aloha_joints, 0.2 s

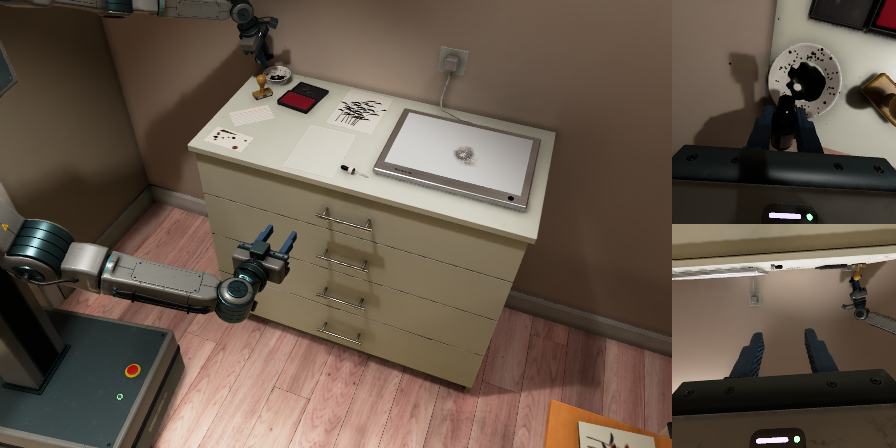R joints 36 -10 39 82 -72 -106, 701 83 968, 17 98 -8, -98 17 -3, 46. L joints 5 61 50 57 -55 140, 434 878 928, 24 29 -93, -9 -94 -32, 24. Torso joints 915. Camera 968 -726 1865, -12 69 -71, 98 19 2
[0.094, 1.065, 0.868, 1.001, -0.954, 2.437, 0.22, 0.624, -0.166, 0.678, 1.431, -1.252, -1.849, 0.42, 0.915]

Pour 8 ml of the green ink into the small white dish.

[0.094, 1.065, 0.869, 1.000, -0.955, 2.437, 0.00, 0.624, -0.166, 0.679, 1.431, -1.252, -1.849, 0.42, 0.915]
